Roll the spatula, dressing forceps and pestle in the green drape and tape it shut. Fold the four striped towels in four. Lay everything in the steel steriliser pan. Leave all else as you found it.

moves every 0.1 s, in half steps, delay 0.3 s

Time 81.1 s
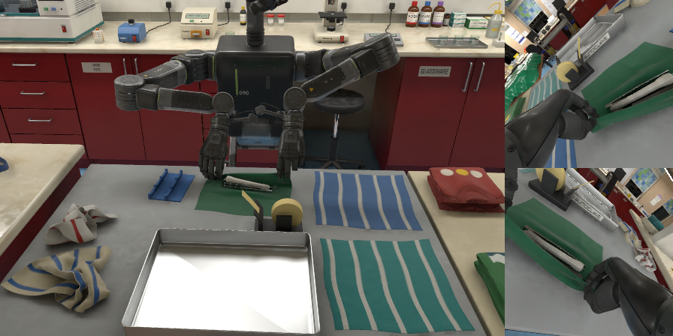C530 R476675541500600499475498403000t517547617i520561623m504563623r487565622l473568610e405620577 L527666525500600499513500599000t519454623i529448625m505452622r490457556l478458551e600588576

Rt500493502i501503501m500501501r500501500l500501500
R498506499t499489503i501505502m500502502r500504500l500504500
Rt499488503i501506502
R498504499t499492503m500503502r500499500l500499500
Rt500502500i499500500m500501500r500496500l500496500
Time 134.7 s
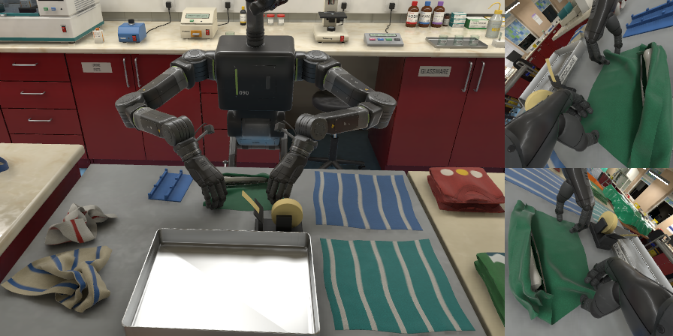C530 R474675505502600497576497435020t516534622i521567624m504571624r488569621l472571609e404636579 L523675507498600498568503573034t515476624i521428625m504427625r487430622l472428609e603634572

R498506503t499492504i500503502r500497500l500496500 Lt499518504i501492502
Rt499494502m500500501r500497500l500496500 L502506504i501491502
R499510502t499494502m500499501r500497500 Lt499511502i500494501m500498501
Rt499494502i500502501 Lt499510502i500496501
Rt499493502i500502501 Lt499504501i500500501m499500500r500504500l500504500
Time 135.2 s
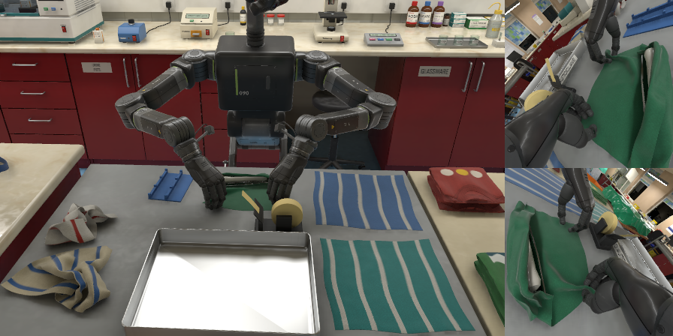C530 R474675505503600497576496435009t516540621i521561624m504566624r488564621l472566609e404636579 L522675507498600497568504573021t516468623i521432625m504431625r487431622l473428609e603634572

Rt499491502i500504501m500501500r500503500l500503500 L502510501t500497500i500505499m500502499r500505500l500505500
Rt499488503i500505501m500502501r500506500l500506500 Lt501490498i500508498m500504499
Rt499488503i500505501m500503501r500506500l500507500 Lt501488497i500508498m500504499l500502500
Rt500487503i500504501r500504500 Lr500502500l500502500
Rt500486502i500503500 Lt500498500i500502500r500502500l500503500
R496510502t500484502i500503500 Lt499504502i500499501m500500501r500502500
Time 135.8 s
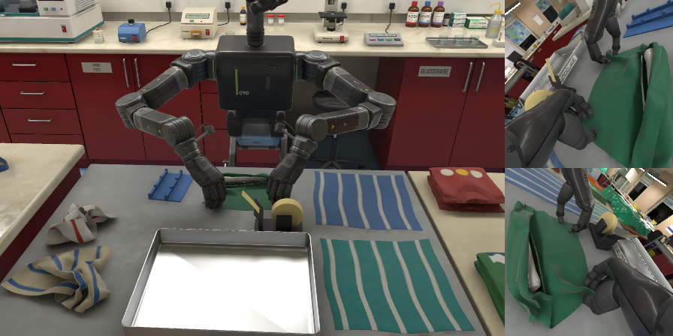C530 R475675505503600497576496435014t515537622i521564625m504566625r488565621l472566609e404636579 L523675507498600498568503573021t516469623i521433625m504432625r488434622l473432609e603634572

Rt499484502i500501500m500501500 L502508504t499506503i500498501r500502500
Rt500497501i500498500m500499500r500495500l500495500 Lm500500501r500502500l500502500
R498510503t500508499i500494499m500497499r500494500l500494500 L501510503t499505502
Rt501517496i500491498m500495498 Lr500502500
Rt502521494i500490497m500494498 Lt499506502l500501500
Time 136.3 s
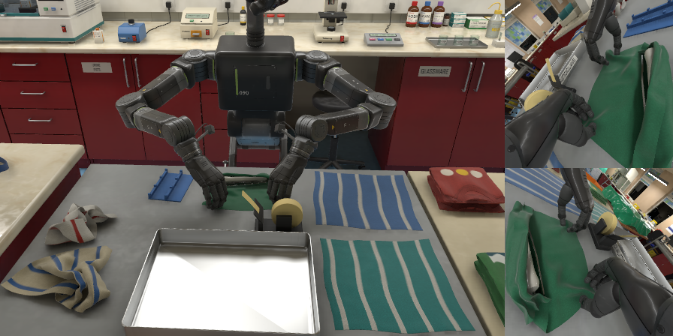C530 R475675504502600497576496435026t515528623i521569625m504568626r488568621l472571609e404636579 L523675507497600497568504573011t516462622i521437624m504435624r488437622l473435609e603634572

Rt502519493i500490497m500494498r500499500l501499500 Lt500502500i500501500m500501500
Rt501510496i500494498r500498500l500498500 L501510503t500501500i500502500
R499506502t500503499i500496499m500498500l500497500 Lm500501500
Rt500498501i499498500m500500501r500497500 L502508504t500499500i500502500m500501500
R501508503t499495503i500500501l500498500
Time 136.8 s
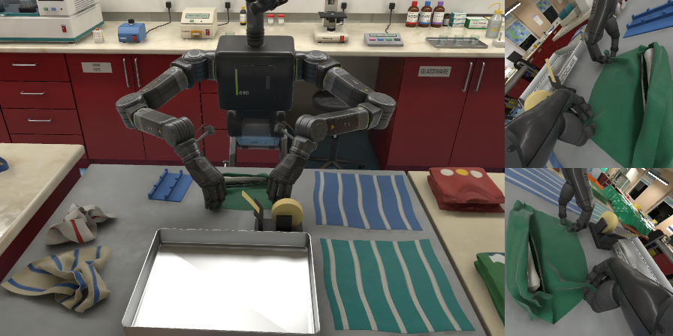C530 R475675504502600497576496435000t517546619i521559623m504561623r488562621l472565609e404636579 L522675507497600497568504573012t515463622i521436625m504436625r488440622l473437609e603634572

Rt499494503i500501501m500501501
R498510503t500494503r500499500l500498500 L503510502t500501501l500501500
R498510503502500501500t500494502i500503501m500501501r500498500 Lt500502501r500501500
Rr500499500 Lt500498500i500503500m500502500
Rt500492502i500503501m500502501r500502500l500502500 L502510501t501492497i500506498m500503499
